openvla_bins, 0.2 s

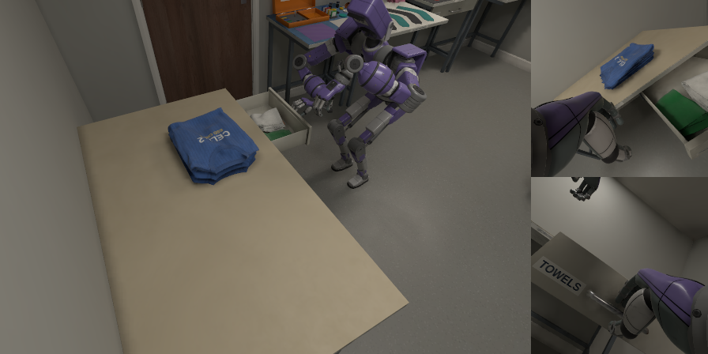R 170 -349 1711, -73 67 14, -49 -37 -79, 34, tips 15 22 124, 21 71 125, 4 71 125, -13 72 122. L 250 -294 1332, -2 69 72, 88 -34 34, 41, tips 15 -19 124, 21 -74 125, 4 -75 125, -13 -75 122. Base. Camera 1697, 2 -69 -73

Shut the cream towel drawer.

128 129 128 128 128 128 92 128 128 128 128 128 128 128 128 128 128 128 128 128 128 128 128 128 128 109 128 128 128 128 128 128 128 128 128 128 128 128 128 128 128
